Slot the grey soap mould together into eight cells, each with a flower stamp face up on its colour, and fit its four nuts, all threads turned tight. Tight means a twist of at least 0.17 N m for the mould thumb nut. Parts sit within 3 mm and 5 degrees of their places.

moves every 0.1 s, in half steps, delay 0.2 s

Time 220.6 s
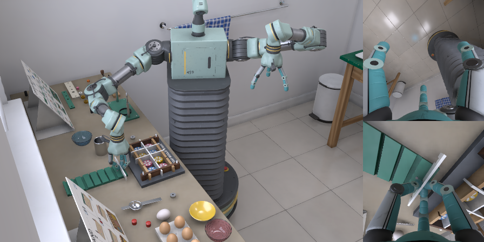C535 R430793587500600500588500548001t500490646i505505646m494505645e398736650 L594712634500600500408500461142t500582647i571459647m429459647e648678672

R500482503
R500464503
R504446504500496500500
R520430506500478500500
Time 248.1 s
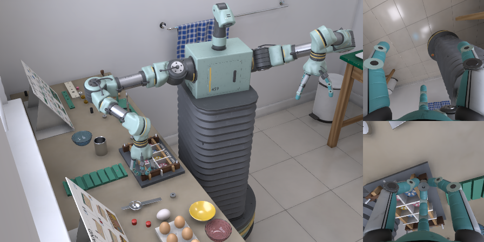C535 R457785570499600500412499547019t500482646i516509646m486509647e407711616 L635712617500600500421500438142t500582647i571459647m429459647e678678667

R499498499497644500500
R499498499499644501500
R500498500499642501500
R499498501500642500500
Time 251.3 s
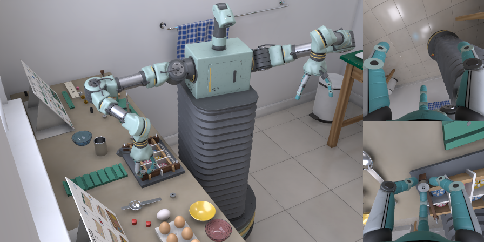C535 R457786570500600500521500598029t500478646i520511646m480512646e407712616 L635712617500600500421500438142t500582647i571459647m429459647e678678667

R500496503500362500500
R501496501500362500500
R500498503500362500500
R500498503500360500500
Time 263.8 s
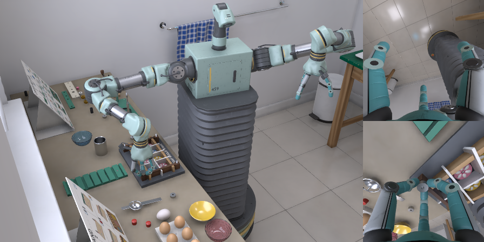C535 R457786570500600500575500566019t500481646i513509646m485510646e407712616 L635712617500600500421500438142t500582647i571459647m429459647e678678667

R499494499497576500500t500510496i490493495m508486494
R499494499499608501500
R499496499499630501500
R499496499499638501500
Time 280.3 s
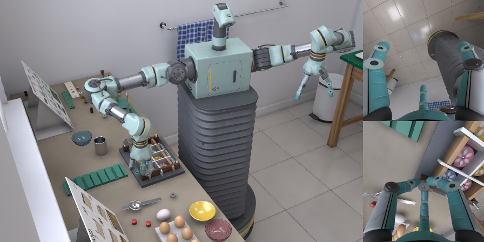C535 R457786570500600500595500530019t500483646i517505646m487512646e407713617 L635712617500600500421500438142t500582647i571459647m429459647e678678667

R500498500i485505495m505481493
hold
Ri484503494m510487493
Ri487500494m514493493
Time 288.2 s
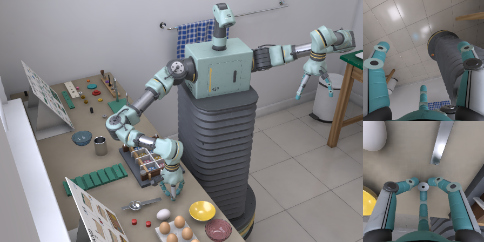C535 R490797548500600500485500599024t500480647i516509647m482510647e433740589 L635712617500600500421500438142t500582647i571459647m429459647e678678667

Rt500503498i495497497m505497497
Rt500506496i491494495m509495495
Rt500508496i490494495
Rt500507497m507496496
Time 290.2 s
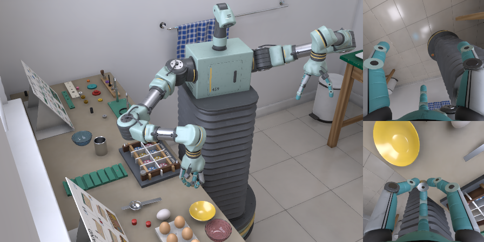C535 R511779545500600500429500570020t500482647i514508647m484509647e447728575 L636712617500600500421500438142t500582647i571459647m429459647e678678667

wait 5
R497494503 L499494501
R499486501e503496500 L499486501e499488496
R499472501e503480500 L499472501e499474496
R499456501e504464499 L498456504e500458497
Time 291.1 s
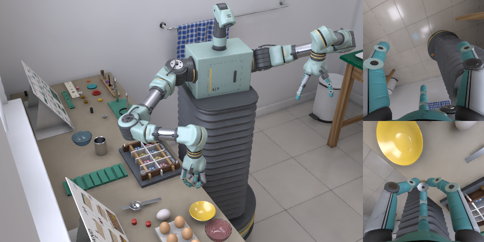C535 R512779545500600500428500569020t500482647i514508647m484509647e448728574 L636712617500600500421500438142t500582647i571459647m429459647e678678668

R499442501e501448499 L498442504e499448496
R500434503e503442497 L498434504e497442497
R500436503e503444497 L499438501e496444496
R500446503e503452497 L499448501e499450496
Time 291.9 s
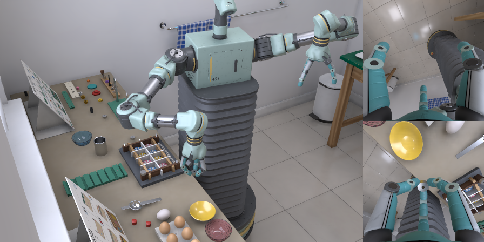C535 R512762545500600500428500569020t500482647i514508647m484509647e448713574 L635696617500600500421500438142t500582647i571459647m429459647e677662668

R500444503e503446497 L498444504e499446496
R500446503e504448499 L498446504e499448496
R499446501e503448500 L499446501e499448496
R499446501e503450500 L499446501e500448494
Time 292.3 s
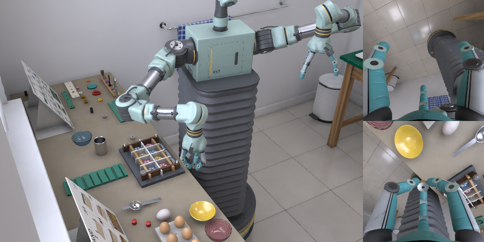C535 R512753545500600500428500569020t500482647i514508647m484509647e448704574 L636687617500600500421500438142t500582647i571459647m429459647e677653668

R499450501e503452500 L499452501e502452496
R500460503e503458500 L498462504e502458496
R500474503e503474500 L500476503e502474496
Re503490500
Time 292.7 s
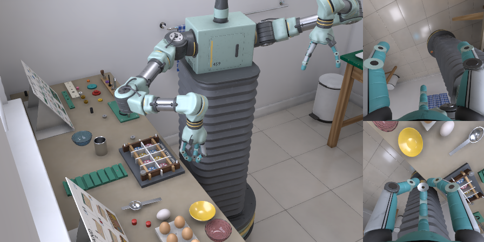C535 R511744545500600500428500569020t500482647i514508647m484509647e448695574 L635677617500600500421500438142t500582647i571459647m429459647e677643668

hold
R499498501
hold
hold
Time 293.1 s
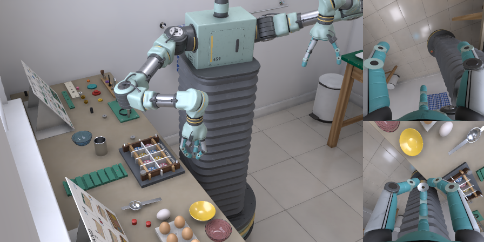C535 R512741545500600500428500569020t500482647i514508647m484509647e448691574 L636675617500600500421500438142t500582647i571459647m429459647e678640668

hold
B496499497
B484496489
B468492477
B454489468
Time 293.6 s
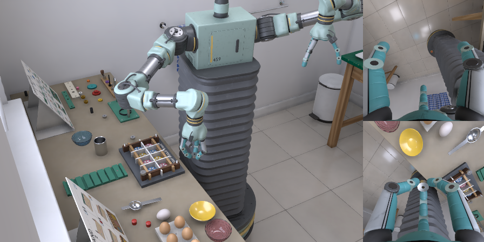C535 R511741545500600500428500569020t500482647i514508647m484509647e448691575 L636675617500600500421500438142t500582647i571459647m429459647e678640668

B448488463
B450489465
B460491472
Ri492494495 B476495483
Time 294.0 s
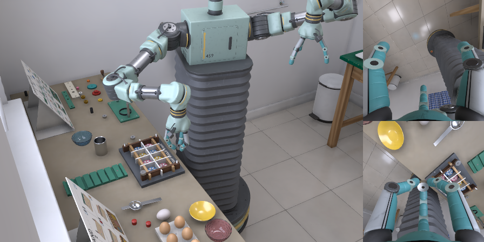C535 R492741561500600500433500575020t500482647i514508647m484509647e431691597 L622675624500600500417500445142t500582647i571459647m429459647e668640671

B488497491
B486495489
B472489479
B458484469
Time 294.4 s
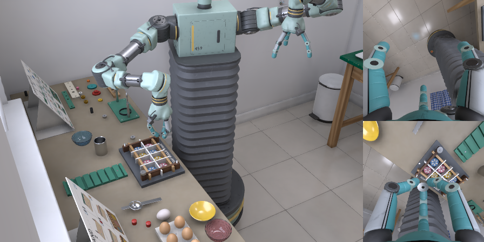C535 R479740577500600500438501578020t500482647i514508647m484509647e421691612 L611674631500600500414500450142t500582647i571459647m429459647e661640674

L474480539 B450481464
Rt500507497i491494496m508495496 B450482465
B459485472
B476491484
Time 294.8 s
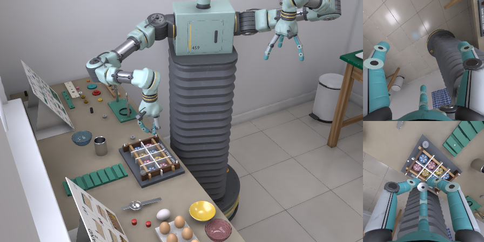C535 R463741590499600501444499583020t500482647i514508646m484509647e405691634 L600675635500600501410500456142t500582647i571459647m429459647e651640677

Rt500508497i490494495m509495496
hold
hold
hold
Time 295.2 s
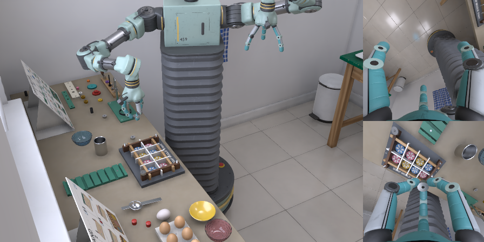C535 R449740609500600499448501586020t500482647i515508647m484509646e397691651 L587673646501600499408500461142t500582647i571459647m429459647e643640681

hold
hold
R493494513499500499500
hold
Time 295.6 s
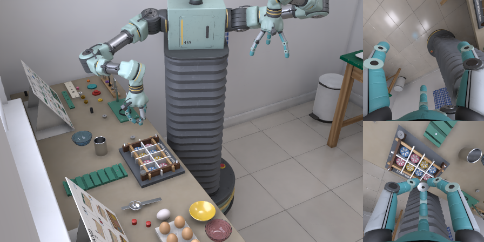C535 R452741604500600501448499585019t500482647i514508647m484509646e397691650 L590675641500600501408500461142t500582647i571459647m429459647e643640680

hold
hold
R503498500
hold
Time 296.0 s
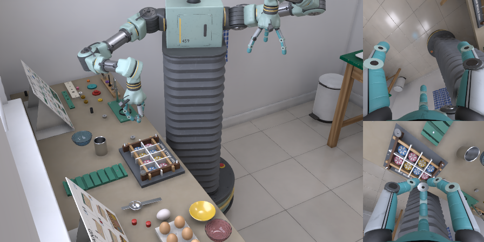C535 R450741606500600500448500586019t500482647i514508647m484509646e397691650 L589674643500600500408500461142t500582647i571459647m429459647e643640680

R504494504500486500500
R520490498500462500500 L497496506
R541490486500430500500
R563494476500400500500
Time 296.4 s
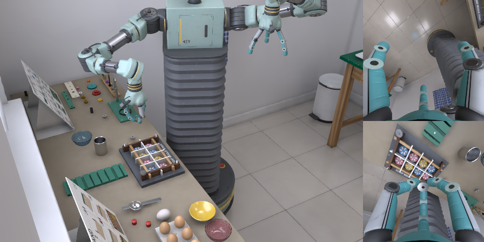C535 R451741605500600500447500585019t500482647i514508647m484509646e397691650 L589675642500600500408500461142t500582647i571459647m429459647e643640680

R574502471500380500500
R579506472500372500500t500508496i489493494m509494495
R577510474499370499500t500509496m510493495e563484454
R576516475499370499500e565490458 L498496507
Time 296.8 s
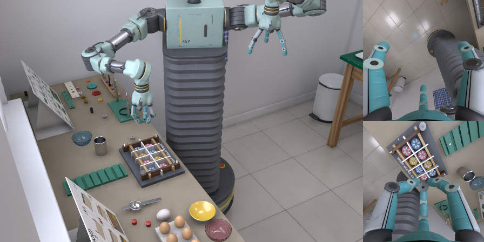C535 R460740601500600501411499546019t500482647i514508647m484509646e404687643 L589675642500600500408500461142t500582647i571459647m429459647e643640680

R576524475499368499500m510494495e573498458
R576534475499368499500e573496461
R577550474500368500500e577504465
R576572472500370500500
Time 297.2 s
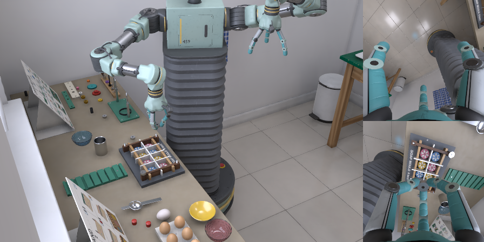C535 R474744596500600500405500468019t500482647i514508647m484509646e415684635 L589675642500600500408500461142t500582647i571459647m429459647e643640680

R570592475500382500500
R556612480499402499500
R537616490499432499500
R520604495499460499500
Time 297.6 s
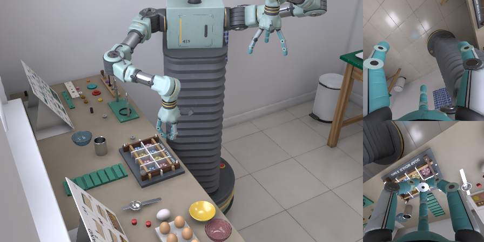C535 R488755591499600501457500410019t500482647i514508647m484509646e430686629 L589675642500600500408500461142t500582647i571459647m429459647e643640680

R507582499499482499500
R501558501
R497534503
R497514503
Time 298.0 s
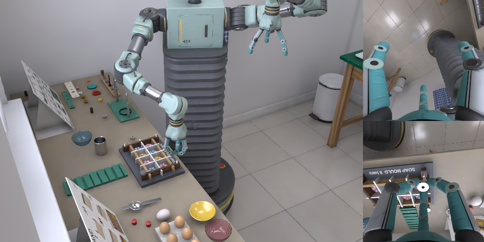C535 R493775589500600500488500401019t500482647i514508647m484509646e438696629 L589675642500600500408500461142t500582647i571459647m429459647e643640680

hold
hold
hold
hold
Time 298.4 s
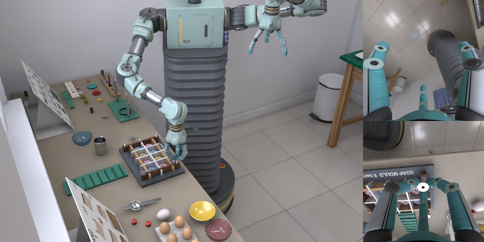C535 R493780589500600500488500401019t500482647i514508647m484509646e439699630 L589675642500600500408500461142t500582647i571459647m429459647e643640680

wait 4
R497496503
hold
hold
hold
R500500503
R500504503
R500508503
R500510503
R500510503
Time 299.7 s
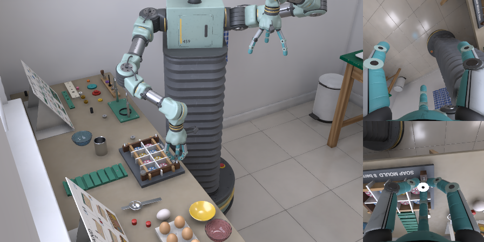C535 R493780589500600500488500401019t500482647i514508647m484509646e439699630 L589675642500600500408500461142t500582647i571459647m429459647e643640680

R499510501
R499510501
R497510503
R498510504
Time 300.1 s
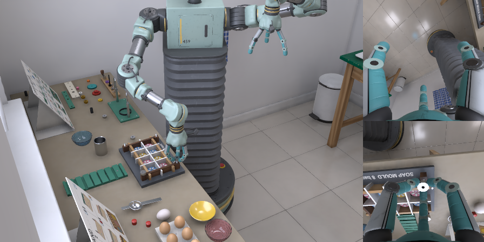C535 R493782589500600500488500401019t500482647i514508647m484509646e440701630 L589675642500600500408500461142t500582647i571459647m429459647e643640680

R497508503
hold
hold
hold
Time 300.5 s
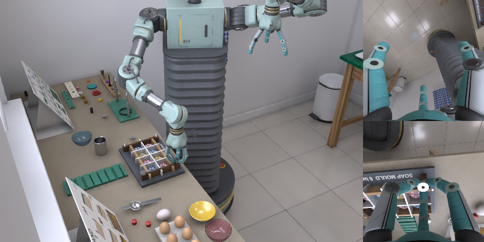C535 R493784589500600500488500401019t500482647i514508647m484509646e441702631 L589675642500600500408500461142t500582647i571459647m429459647e643640680

hold
R497496503500548500500t500509496i488492494m511494495e506518506
R496496504500596500500t500510495i488491493m512494494
R496496504500634500500i487492493
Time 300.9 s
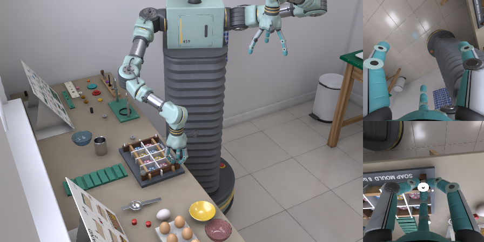C535 R493785589500600500488500401019t500482646i514508647m484509646e441702631 L589675642500600500408500461142t500582647i571459647m429459647e643640680

R496496504500642500500
R496496504500644500500m510492495
R496496504500644500500e507534513
R496496504500644500500
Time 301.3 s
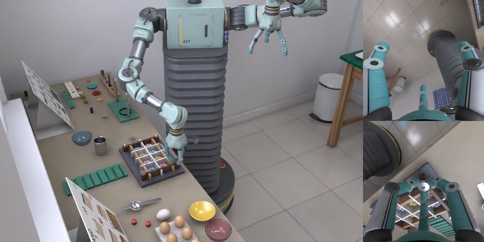C535 R493785589500600500429500430019t500483646i516508647m485511646e440706633 L589675642500600500408500461142t500582647i571459647m429459647e643640680

R498496504500644500500
R498496504500644500500i485494493m509492495
R498496504500642500500e515534516
R498496504500642500500
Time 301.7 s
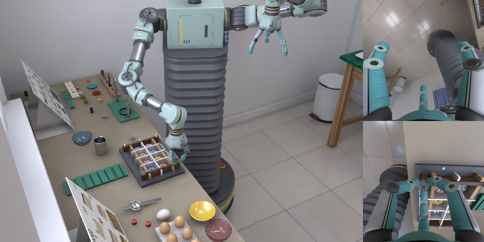C535 R493785589500600500401500511019t500482646i516507647m486510646e441712635 L589675642500600500408500461142t500582647i571459647m429459647e643640680

R498496504500642500500
R498496504500642500500
R498496504499640501500e514516506
R499496501500638500500e510506502
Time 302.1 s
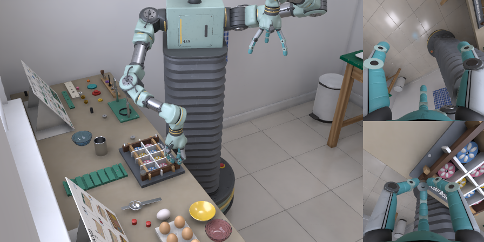C535 R493785589500600500444500583019t500482646i515507647m485509647e442718638 L589675642500600500408500461142t500582647i571459647m429459647e643640680

R499496501500636500500e509498497
R499496501500636500500e507496496
R499496501500636500500e507496496
R499496501500636500500
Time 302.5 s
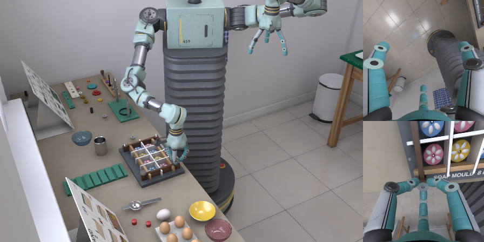C535 R493785589500600500526500597019t500482646i514508647m484509647e443720639 L589675642500600500408500461142t500582647i571459647m429459647e643640680

R497496503500636500500e507502499
R497498503500636500500e506500497
R497496503500636500500e503494494
R496496501500638500500t501510496m511492494e504496496
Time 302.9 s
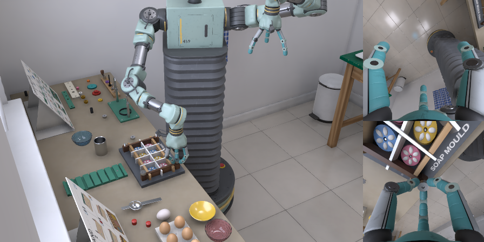C535 R493785589500600500589500546019t500482646i514508647m484509647e443721640 L589675642500600500408500461142t500582647i571459647m429459647e643640680

R496496501500638500500
R496498501500616500500e510506502
R497498503500572500500
hold
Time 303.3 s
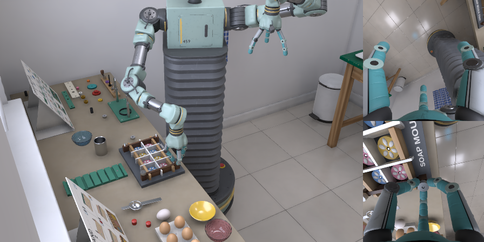C535 R493785589500600500593500464019t500483646i514509647m484509647e443720640 L590675642500600500408500461142t500582647i571459647m429459647e643640680

hold
hold
R496496501500484500500t501507497i489494494m509493495
R496496501500462500500t500503499i496498498m504497498e496476484
